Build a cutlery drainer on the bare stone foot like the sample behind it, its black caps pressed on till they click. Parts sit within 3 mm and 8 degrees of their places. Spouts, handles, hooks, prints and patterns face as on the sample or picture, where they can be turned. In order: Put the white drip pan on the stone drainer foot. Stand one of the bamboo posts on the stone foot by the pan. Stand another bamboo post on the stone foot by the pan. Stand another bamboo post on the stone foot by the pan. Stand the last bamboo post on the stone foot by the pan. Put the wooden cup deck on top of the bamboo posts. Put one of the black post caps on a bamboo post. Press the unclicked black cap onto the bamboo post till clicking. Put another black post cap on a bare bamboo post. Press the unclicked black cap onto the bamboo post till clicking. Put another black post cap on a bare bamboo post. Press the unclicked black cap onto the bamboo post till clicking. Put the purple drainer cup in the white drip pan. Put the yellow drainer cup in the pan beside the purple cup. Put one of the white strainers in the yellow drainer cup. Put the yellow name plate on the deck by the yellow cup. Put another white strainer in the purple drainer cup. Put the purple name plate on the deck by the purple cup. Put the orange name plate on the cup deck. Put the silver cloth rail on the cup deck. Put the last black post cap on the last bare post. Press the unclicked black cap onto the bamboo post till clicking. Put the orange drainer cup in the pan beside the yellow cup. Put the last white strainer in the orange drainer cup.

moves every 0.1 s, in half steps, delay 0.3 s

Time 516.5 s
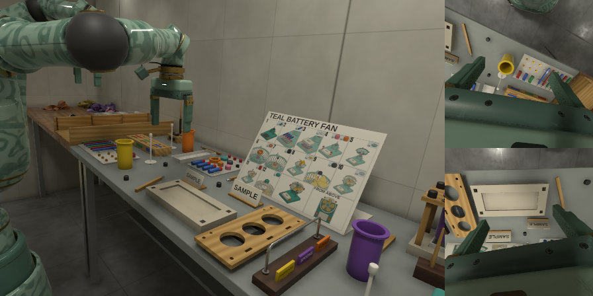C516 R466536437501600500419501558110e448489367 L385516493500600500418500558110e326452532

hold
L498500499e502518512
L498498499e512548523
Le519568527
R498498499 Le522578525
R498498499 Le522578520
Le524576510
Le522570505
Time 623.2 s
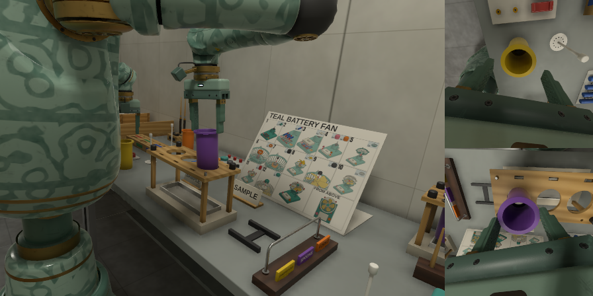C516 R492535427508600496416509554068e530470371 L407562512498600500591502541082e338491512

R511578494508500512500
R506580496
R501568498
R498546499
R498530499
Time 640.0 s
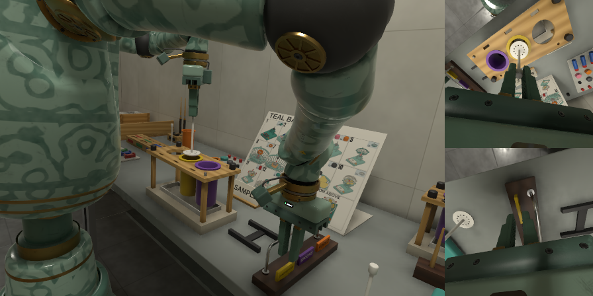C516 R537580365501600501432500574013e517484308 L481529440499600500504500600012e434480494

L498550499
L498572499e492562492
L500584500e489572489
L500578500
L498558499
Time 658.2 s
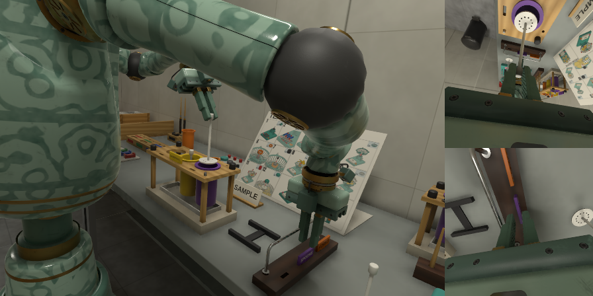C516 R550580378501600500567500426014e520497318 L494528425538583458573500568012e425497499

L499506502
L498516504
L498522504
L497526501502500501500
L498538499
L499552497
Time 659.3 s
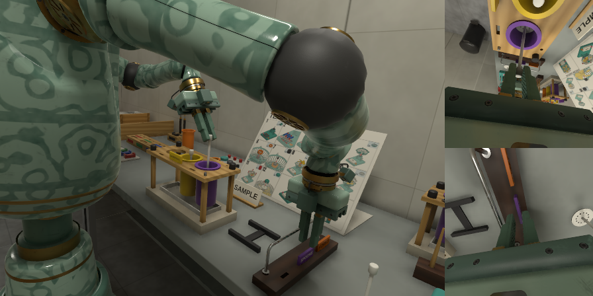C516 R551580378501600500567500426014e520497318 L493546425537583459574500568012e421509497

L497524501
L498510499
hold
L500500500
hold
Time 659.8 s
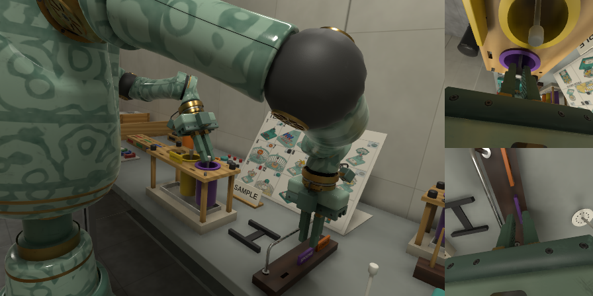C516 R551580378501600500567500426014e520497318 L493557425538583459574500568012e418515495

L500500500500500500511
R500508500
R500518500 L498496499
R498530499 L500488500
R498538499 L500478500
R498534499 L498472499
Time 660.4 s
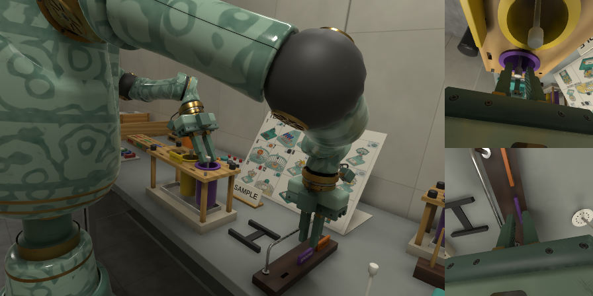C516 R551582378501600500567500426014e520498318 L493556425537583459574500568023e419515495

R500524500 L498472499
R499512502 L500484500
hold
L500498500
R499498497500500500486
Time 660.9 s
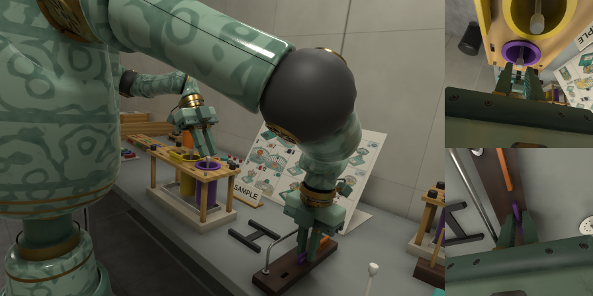C516 R551589378500600500567500426014e519502321 L493551425538583459574500568023e420512496

hold
R500498500
hold
hold
hold
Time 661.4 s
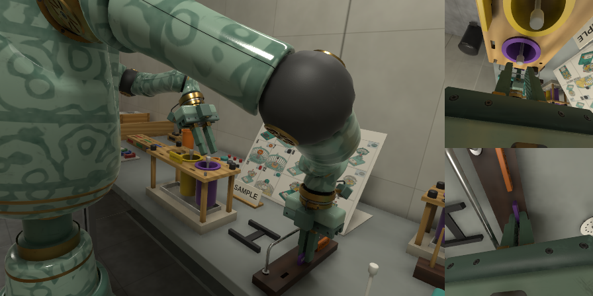C516 R551589377500600500567500426005e519502320 L493551425538583459574500568023e420511496

R498484499 L494490504
R498466499500502500500 L486480512
R497442501500514500500 L472466530
R494428504500526500500 L459458546e461480540
R486420507500534500500 L449454559
R477420512499538502500 L441458562
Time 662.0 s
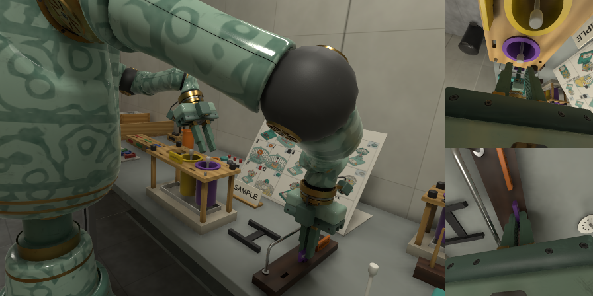C516 R550583378501600501564500424005e519499318 L491547428538583459573500568023e418509499

R466424518499540502500 L440468564
R458428523499540502500 L445478559
R446434529500538500500 L460494544
R437438536500538500500 L476504527
R426446542499540502500 L489506511
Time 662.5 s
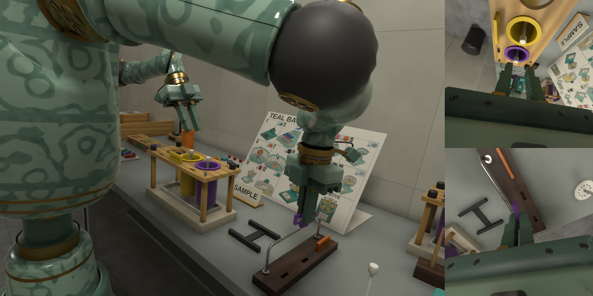C516 R544562381501600501535500406005e520491315 L477537444538583459573500568023e401503512

R419450548499540502500 L497502503
R414454550499538502500
R408460553499538502500
R406464554499538502500
R408466554500536500500
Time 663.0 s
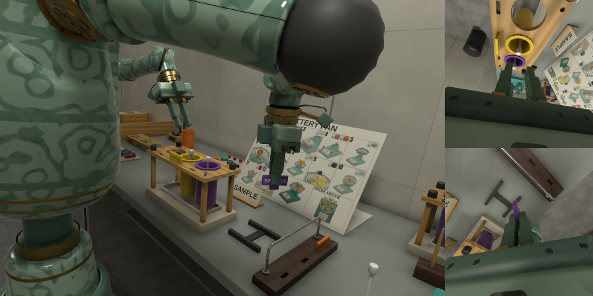C516 R527549391502600501504501400005e523489320 L474538447538583459574500568023e397503514

R408470553500536500500
R409476551501538503500
R417488547501540503500
R426500541499540502500
R440514533500540500500
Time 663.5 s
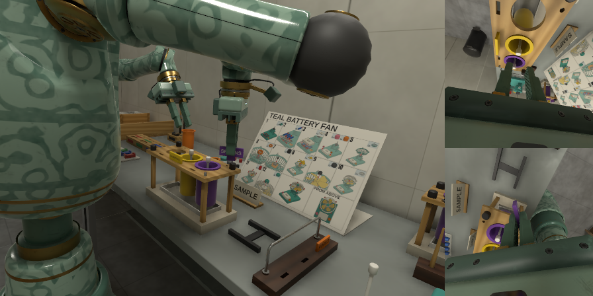C516 R502540406502600501470501404005e530490341 L474538447537583459574500568023e397503514

R454526526502540501500
R469536517502538501500
R478544510500536500500
R489540506500526500500
R495528502502516501500
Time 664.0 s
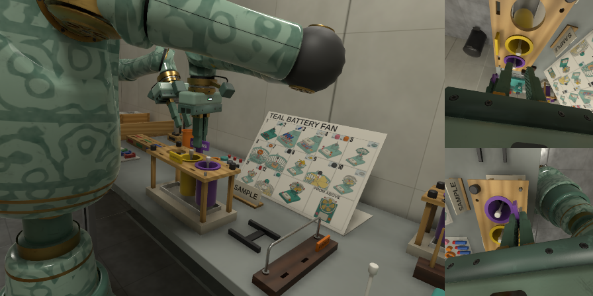C516 R486544416501600501436501423005e530492358 L474538447537583459574500568023e397503514

R498514499502508501500
hold
hold
hold
hold
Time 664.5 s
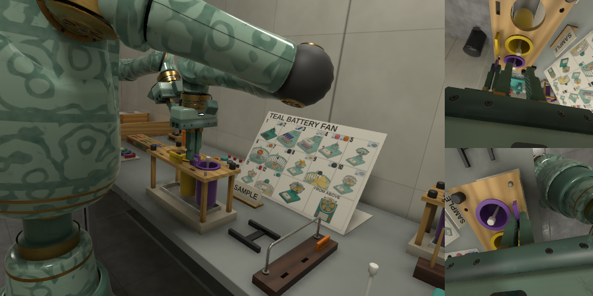C516 R484551417500600501426501433005e529496359 L474538447538583459574500568023e397503514

R500506500
R500514500
R500518500
R500518500
R500518500
R500516500
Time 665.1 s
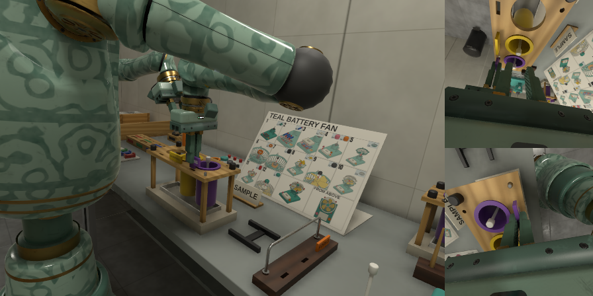C516 R485554417500600501426501433005e528498359 L474538447538583459574500568023e397503514

R500510500
hold
hold
R500502500 L495492511500502500500
R500500500500500500510 L491484527502506501500
R498500499500500500509 L483478556503510503500
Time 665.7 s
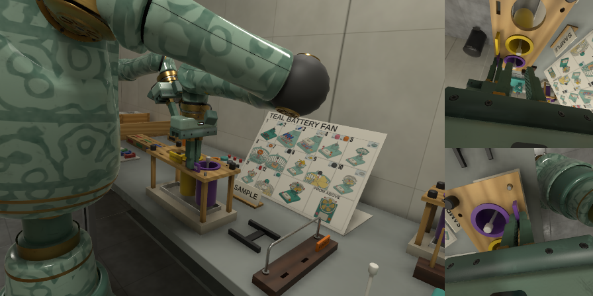C516 R485556417501600501426501433005e528500358 L474538447538583459574500568023e397503514

R498496499 L475478581503512503500
R500482500 L470484596505512504500
R500468500500498500500 L466494601505512504500
R503462497500488500500 L469504600505512504500
R510460496498476499500 L470510592503512503500
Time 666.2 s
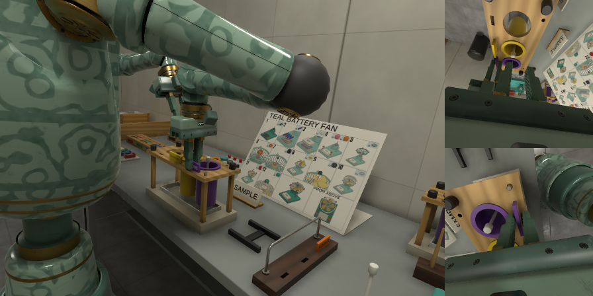C516 R485556417500600501426501433015e528499359 L469534461533584458578501562023e387496518

R523466492498466499500 L478512569504510502500
R538476488500460500500 L486510544504508502500
R559488479500460500500 L495506517
R576498474500460500500 L498502504
R591506469500462500500
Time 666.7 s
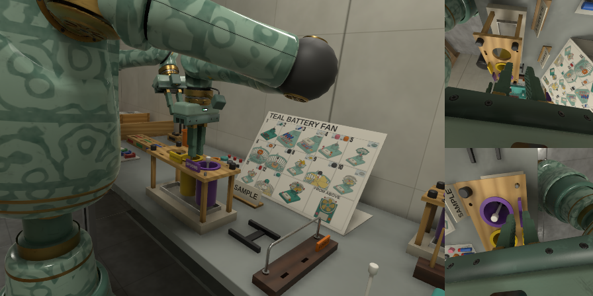C516 R488547416501600501440501420014e530493355 L462535484526587457584501554023e377494520

R600514468500464500500
R603518467500464500500
R601522467501464498500
R598522468501462498500
R596524469499460497500
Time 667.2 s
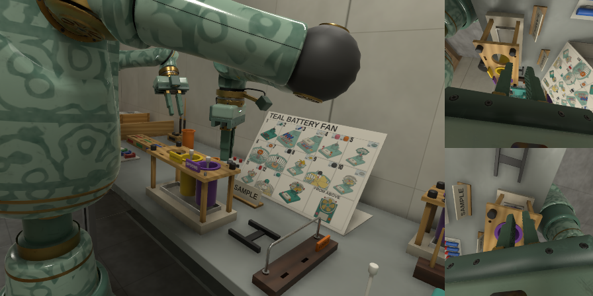C516 R510548408500600501471501404014e528492336 L462536485525587458585501553023e377494520

R598524470501462498500
R602528469501462498500
R598532468501460498500
R591538469500460500500
R580542475500460500500
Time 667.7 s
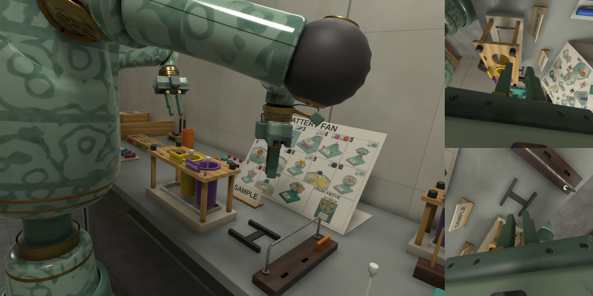C516 R537554399500600501505501400014e525493328 L462536485525587458585501553023e377494520

R569548479501460498500
R555552484501458498500
R542554487501460498500
R529556493501460498500
R517554496501464498500
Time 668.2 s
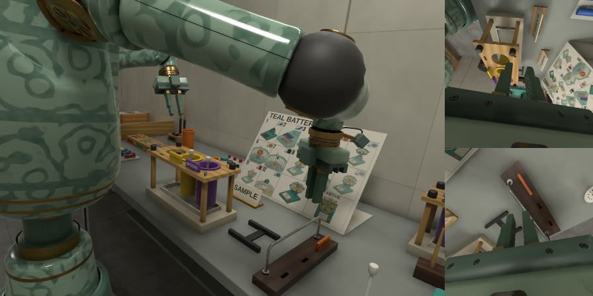C516 R560566391500600500543500410014e524498330 L462536485525587458585501553023e377494520

R508544501501474498500
R501530503501482498500
R499514502
hold
R498500499
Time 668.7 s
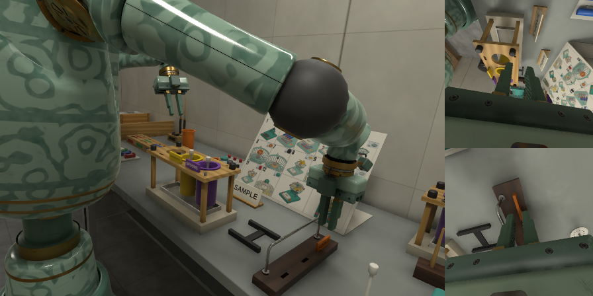C516 R565578390500600500565500424014e523504334 L462536485525587458585501553023e377494520

hold
R498500499
R498508499
R498518499
R497532501
R499540502
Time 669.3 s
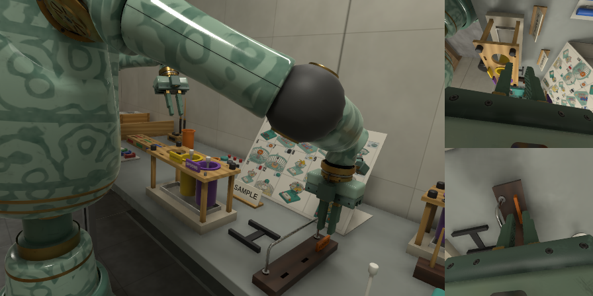C516 R564580390501600500567500426014e523505334 L462536485525587458585501553023e377494520

R498536499
R498524499
R500512500
R500504500
hold
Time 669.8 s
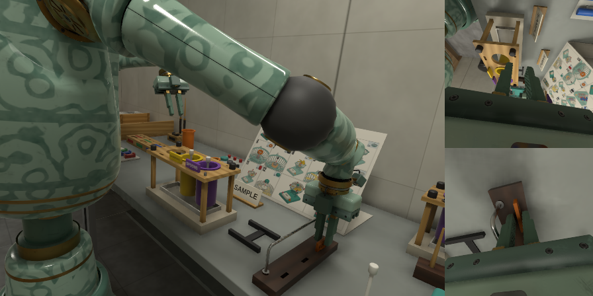C516 R564589390500600500567500426014e522509336 L462536485525587458585501553023e377494520

R498498499500500500486
hold
hold
hold
hold
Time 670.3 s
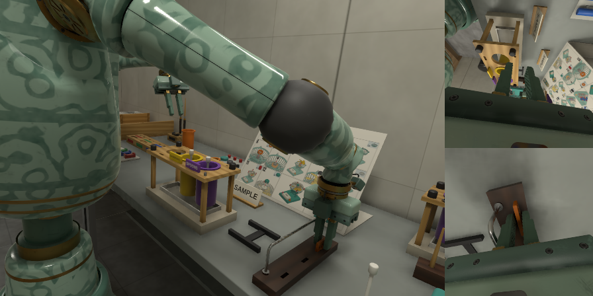C516 R564589390500600500567500426005e522509337 L462536485525587458585501553023e377494520

hold
R500486500
R500468500
R498440499500510500500
R495416502500520500500
R484402506500528500500
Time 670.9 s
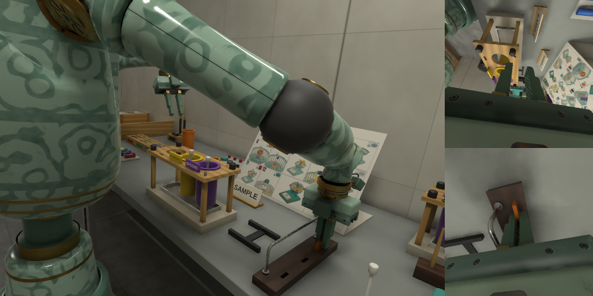C516 R564588390500600500567500426005e522508336 L462536485525587458585501553023e377494520

R472398514499532502500
R457404521499534502500
R443414528499534502500
R429424535499534502500
R421436538499532502500
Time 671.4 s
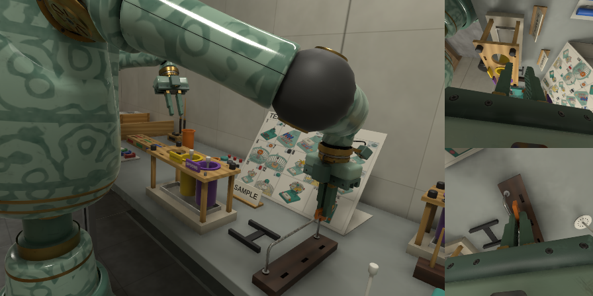C516 R559562393501600501547500412005e525497329 L462536485525587458585501553023e377494520

R415450542499530502500
R409458546499528502500
R406466547499526502500
R404470547499526502500
R404472547500528500500
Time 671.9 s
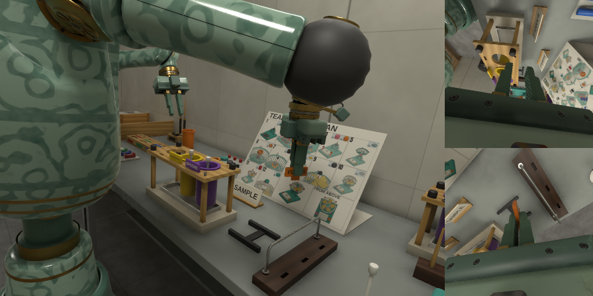C516 R541548402501600501523500403005e527492332 L462536485525587458585501553023e377494520

R404472548500528500500
R406472547499526502500
R404472548499526502500
R404472548500528500500
R406472547502528501500
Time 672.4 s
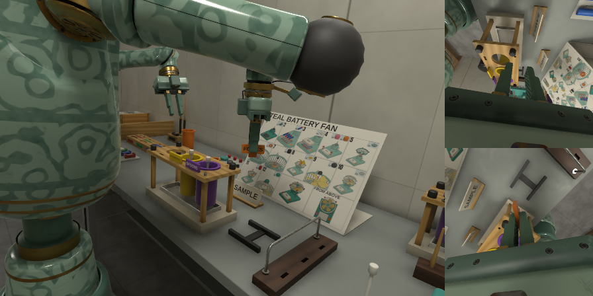C516 R514539416501600500496500400005e530489346 L462536485525587458585501553023e377494520

R407472545501528503500
R404474547501526503500
R404478548500526500500
R404484547500528500500
R404496547501532503500
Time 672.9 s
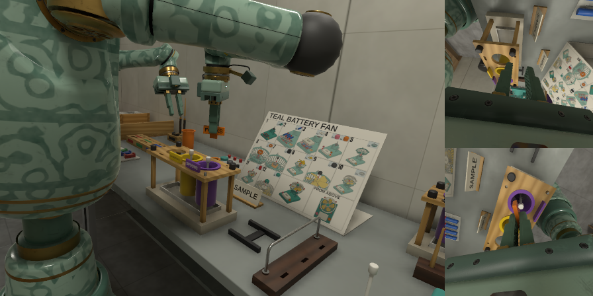C516 R491533428501600501474501404005e530482370 L462536485525587458585501553023e377494520

R411512545501534503500e456498588
R423532539502536501500e457516575
R435552531502538501500e460532559
R457572521502536501500
R475578513502532501500
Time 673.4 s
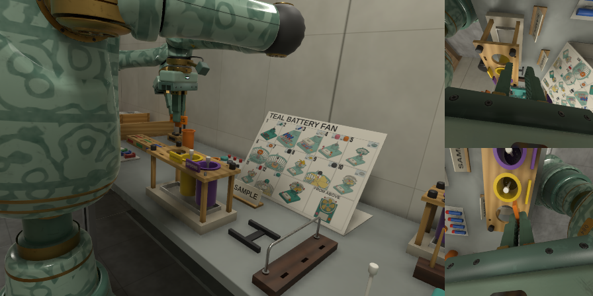C516 R467532441501600500448500414005e520478395 L462536485525587458585501553023e377494520

R489564506502524501500
R497542501502514501500
R500520500
R501506498500502500500
hold
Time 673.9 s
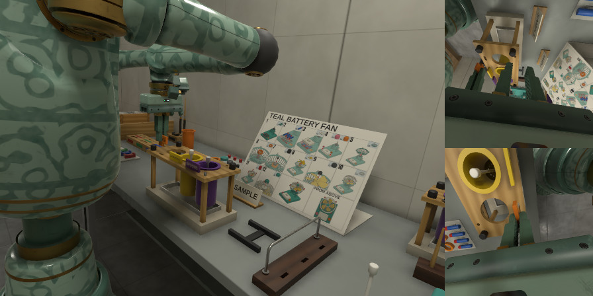C516 R459549445501600501427501432005e515488401 L462536485525587458585501553023e377494520

hold
R500508500
R502516501
R500518500
R500516500
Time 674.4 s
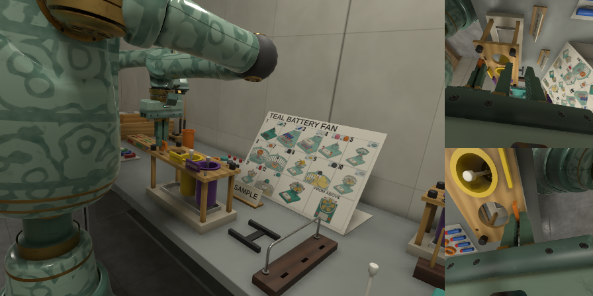C516 R459552445500600501426501433005e515489400 L462536485525587458585501553023e377494520

R498516499
R499518497
hold
R501506498
hold
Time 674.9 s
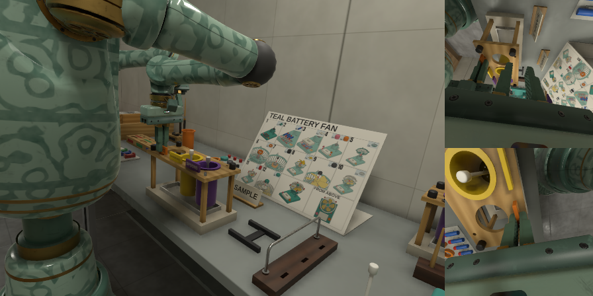C516 R459556445500600501426501433005e514492400 L462536485525587458585501553023e377494520

hold
R500502500
R500500500500500500510
R500500500500500500509
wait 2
R501496498
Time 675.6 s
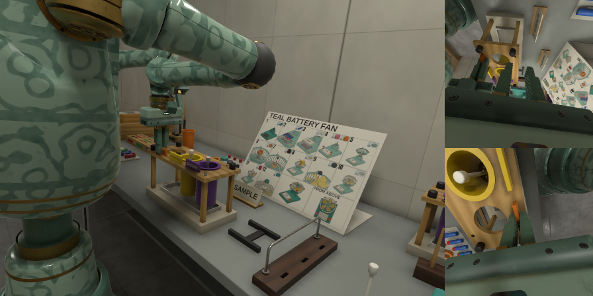C516 R459556445500600501426501433014e515492400 L462536485525587458585501553023e377494520

R501484498
R503470497500502500500e507482499
R518460484497514501500e516472487
R535458469496526500504e530462471
R551464456494534500500e539460454
R560470449491538501500
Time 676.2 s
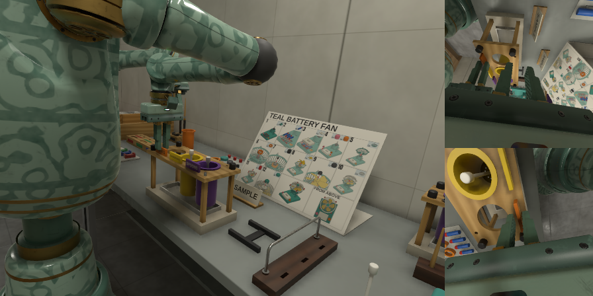C516 R460551444500600500423500436014e516489399 L462536485525587458585501553023e377494520

R570474443491538501500
R577478437491540501500
R583484433491538501500
R587488428491538501500
R590492425494536500500e523492384
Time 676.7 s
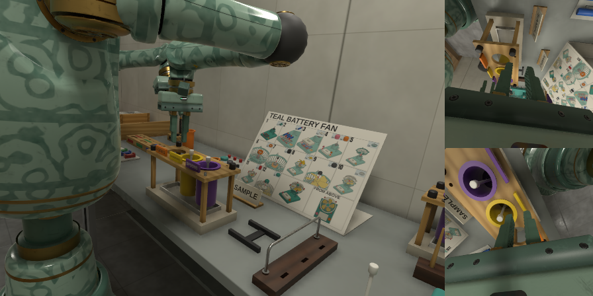C516 R479543428498600494405496468018e527479381 L462536485525587458585501553023e377494520

R590494425494534500500
R590498425492536499500
R587504428491538501500
R586508430491538501500
R583514433492538499500
